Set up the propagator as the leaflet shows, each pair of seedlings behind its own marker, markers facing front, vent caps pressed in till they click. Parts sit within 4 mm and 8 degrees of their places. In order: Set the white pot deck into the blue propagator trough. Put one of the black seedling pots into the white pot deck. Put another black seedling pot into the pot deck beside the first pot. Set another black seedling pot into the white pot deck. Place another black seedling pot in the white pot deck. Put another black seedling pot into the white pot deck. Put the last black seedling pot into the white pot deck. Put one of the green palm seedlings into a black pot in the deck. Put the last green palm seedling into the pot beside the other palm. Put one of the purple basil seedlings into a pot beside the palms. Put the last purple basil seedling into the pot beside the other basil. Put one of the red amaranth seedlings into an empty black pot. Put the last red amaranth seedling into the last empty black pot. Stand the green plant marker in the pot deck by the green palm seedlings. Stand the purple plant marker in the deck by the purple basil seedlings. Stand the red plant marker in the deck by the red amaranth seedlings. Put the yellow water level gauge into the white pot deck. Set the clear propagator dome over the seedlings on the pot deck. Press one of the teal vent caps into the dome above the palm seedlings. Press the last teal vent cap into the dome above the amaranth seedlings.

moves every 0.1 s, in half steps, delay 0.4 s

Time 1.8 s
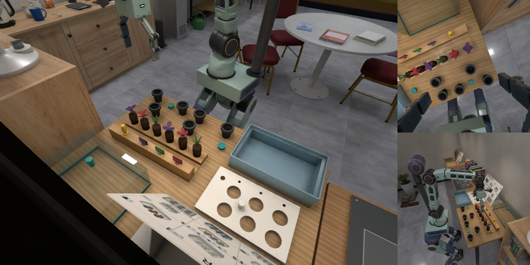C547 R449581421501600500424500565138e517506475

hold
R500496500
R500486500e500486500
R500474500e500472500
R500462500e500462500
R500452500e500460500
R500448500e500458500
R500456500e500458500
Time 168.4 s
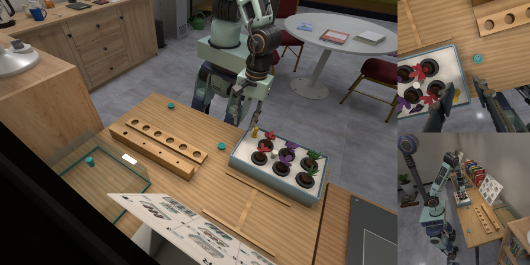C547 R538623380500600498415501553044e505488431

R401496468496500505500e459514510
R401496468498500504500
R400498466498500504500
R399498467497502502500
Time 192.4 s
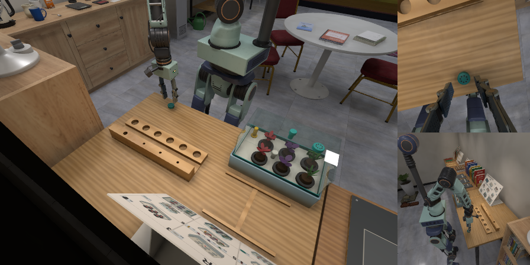C547 R465646446504600506415501553050e465494475

R499514498e488514496
R500528500e480524484
R500532500e483524477
R500524500e489518479
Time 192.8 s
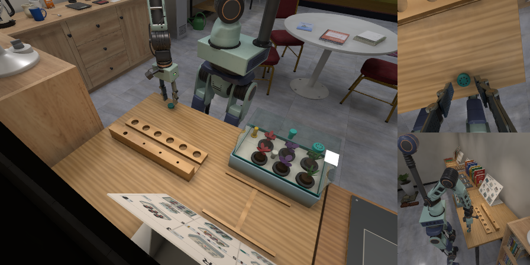C547 R465648446504600506415500553050e464496472

R500516500e493512485
Re497506492
R500502500
hold
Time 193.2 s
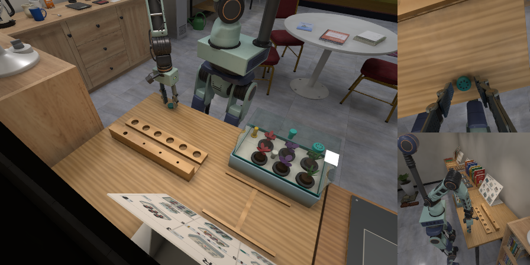C547 R465653445504600506415500553050e461499470

hold
R500500500502500499470
hold
hold
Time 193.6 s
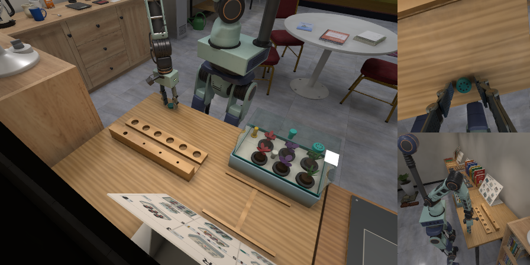C547 R465655446503600506415500553050e459501468

hold
hold
hold
hold
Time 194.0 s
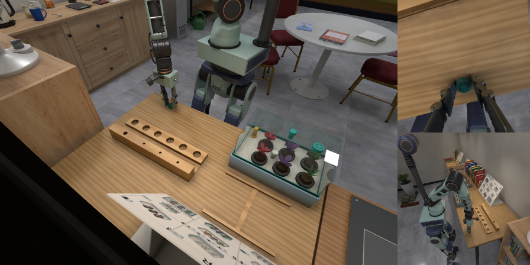C547 R465655446504600506415500553033e459501468

hold
R500474500
R500444500
R500418500
R500402500
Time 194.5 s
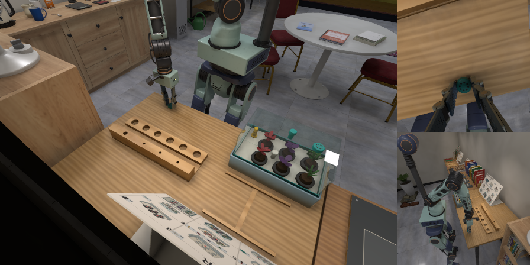C547 R465655446504600506415500553032e459501468

R501396502499500498500
R501394502e582442569
R500394500e588448556
R506400494e590454533
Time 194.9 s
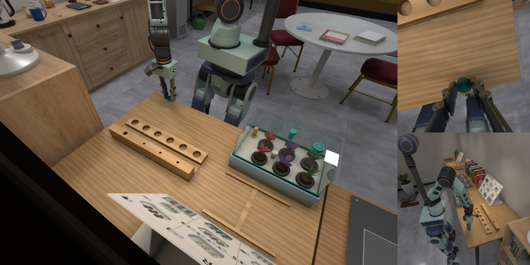C547 R465641445503600506415499553032e466493475

R529420475e580462506
R553450457e560474483
R571476441e537484469
R580492432e512494464
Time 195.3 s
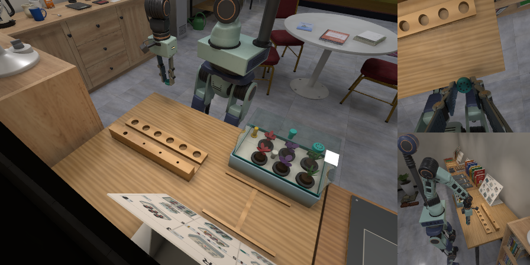C547 R465618445503600506415500553032e484480488

R584500430e501498461
R585500429e495502458
R584500430e489506457
R581502430e484510453
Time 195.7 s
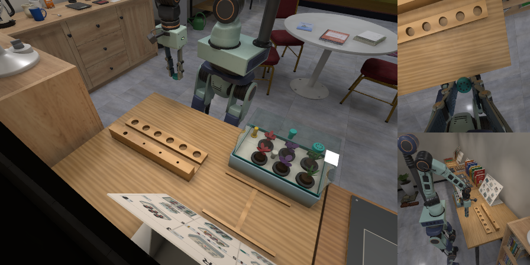C547 R478608435503600506415499553032e499473486

R583502429e483512447
R584500430e485514443
R584500430e489516438
R584500430e493520433
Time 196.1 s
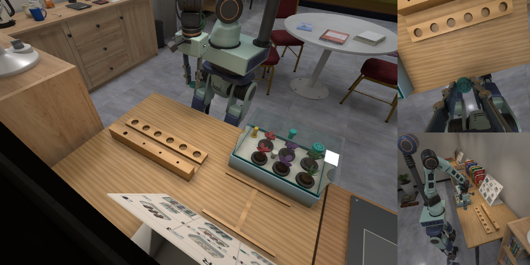C547 R496608420503600507415499553032e499473476

R582500431e498522430
R582500431e502524428
R584500430e508528426
R584500430e515530427
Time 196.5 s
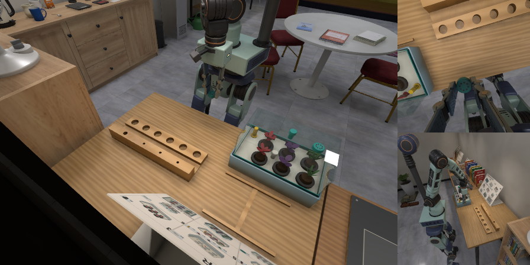C547 R514608405503600507415499553032e496476463

R583500433
R582500431500500500500
R575500436
R568502443
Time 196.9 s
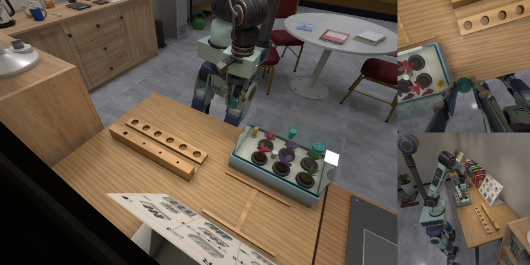C547 R532608390503600507415499553032e496482446

R550508459
R532510475e509520473
R514508489
hold
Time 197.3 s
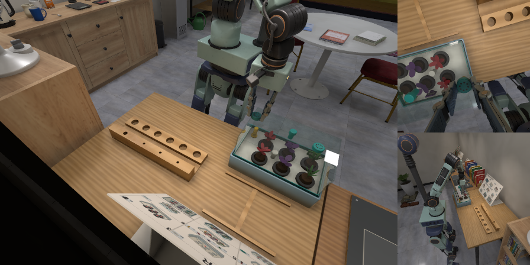C547 R549609376503600508415498553032e502489430

hold
hold
R500506500
R503512501
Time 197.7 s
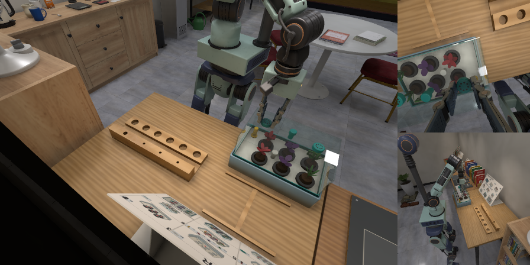C547 R556610371503600507415499553032e506494423

R503512501
R500510500
R500510500
R500510500
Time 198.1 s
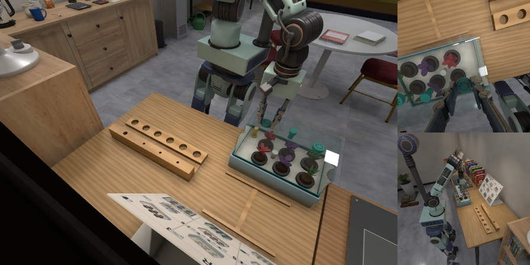C547 R556611371503600507415499553032e506494423

R500508500
R500508500
R500510500
R500514500
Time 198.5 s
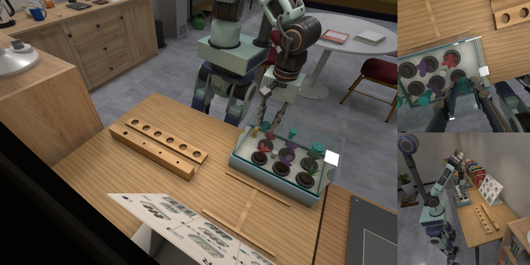C547 R556614371503600507415499553032e506495422

hold
R500512500500500500500
hold
hold
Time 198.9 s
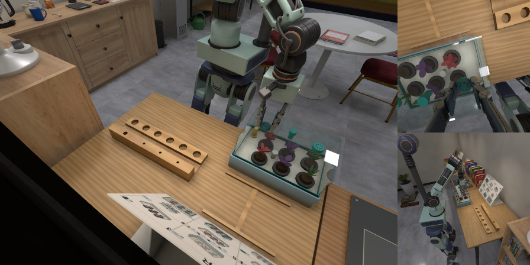C547 R556614371503600507415499553032e506495422

R500510500
R500508500
R500506500
R500504500501500502512
hold
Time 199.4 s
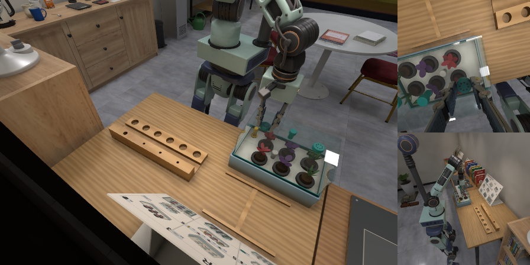C547 R556614371504600506415500553032e506495422

hold
hold
hold
hold
R500474500
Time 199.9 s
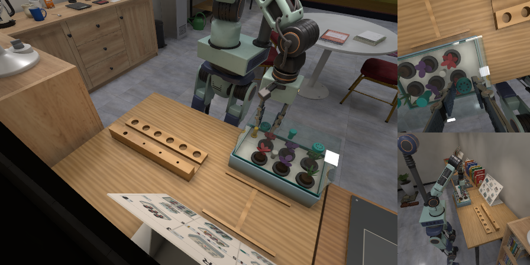C547 R556615371504600506415500553043e506495422

R497446507500500500526
R492430531
R488428560e492446576
R485436573e495444586
R484450572e503450583
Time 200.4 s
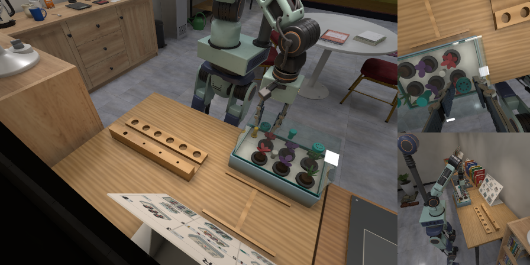C547 R556613371503600507415499553044e506494423

R488466555e506464565
R492478536e505480542
R495490518
hold
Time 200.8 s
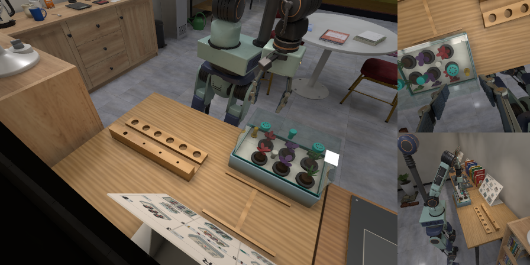C547 R553598382503600506415500553070e505483438

hold
hold
hold
hold
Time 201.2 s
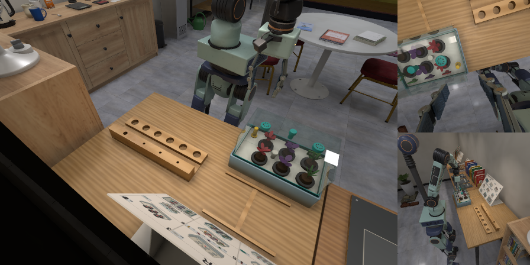C547 R551592390503600506415500553070e507477449

hold
hold
hold
hold
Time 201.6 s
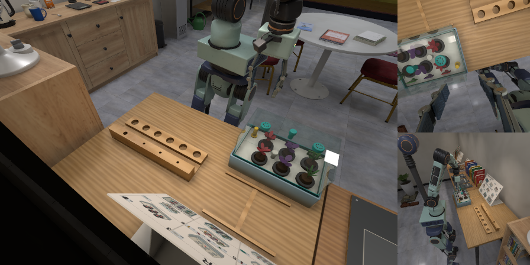C547 R551592390503600507415499553070e507477449

hold
hold
hold
hold
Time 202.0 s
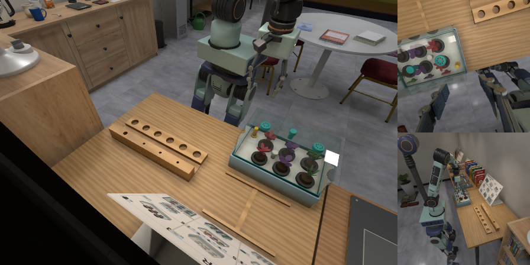C547 R551592390503600507415499553070e507477449

hold
hold
hold
hold
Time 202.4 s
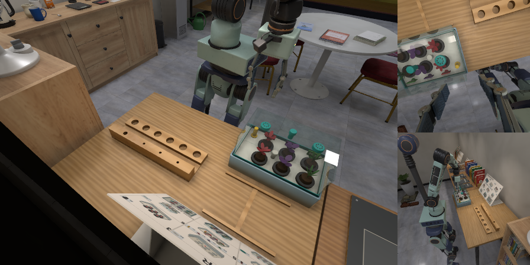C547 R551592390503600507415499553070e507477449

done
